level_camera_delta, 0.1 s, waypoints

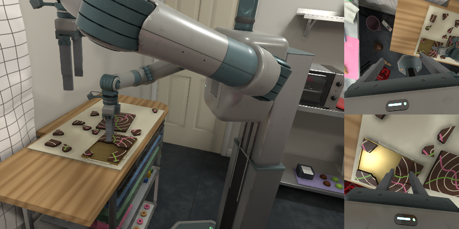R -237 589 1041, 0 100 0, -5 0 100, 55. L -265 222 707, 0 100 0, -14 0 99, 128. Base. Camera 634, 4 40 92, 100 -10 0

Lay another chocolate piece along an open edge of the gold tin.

R483490495499499500500 L500500500500500500500 B500500500
